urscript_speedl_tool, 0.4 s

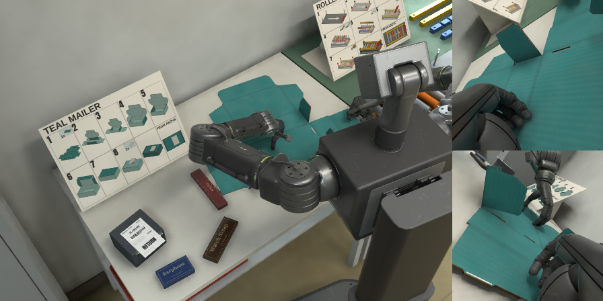R 388 1383 1291, -32 94 -11, -93 -34 -15, 19, tips 13 18 91, 14 61 92, 5 37 62, -8 34 56, -18 33 50. L 106 1377 1208, 0 100 0, -37 0 -93, 56, tips 11 -4 104, 18 -73 105, 3 -73 104, -10 -75 102, -24 -76 91. Base. Camera 1391, -4 76 65, 100 5 0

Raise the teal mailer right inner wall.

speedl(in_tool([0.008, 0.042, -0.025, -0.10, 0.01, 0.00]), a=5) # right
rq_move(197) # right
set_thumb([0.000, 0.000, 0.000]) # right
set_index([0.000, 0.000, 0.000]) # right
set_middle([0.000, 0.000, 0.000]) # right
set_ring([0.000, 0.000, 0.000]) # right
set_little([0.000, 0.000, 0.000]) # right
speedl(in_tool([0.000, 0.000, 0.000, 0.00, 0.00, 0.00]), a=5) # left
rq_move(81) # left
set_thumb([0.000, 0.000, 0.000]) # left
set_index([0.000, 0.000, 0.000]) # left
set_middle([0.000, 0.000, 0.000]) # left
set_ring([0.000, 0.000, 0.000]) # left
set_little([0.000, 0.000, 0.000]) # left
set_base([0.000, 0.000, 0.000])
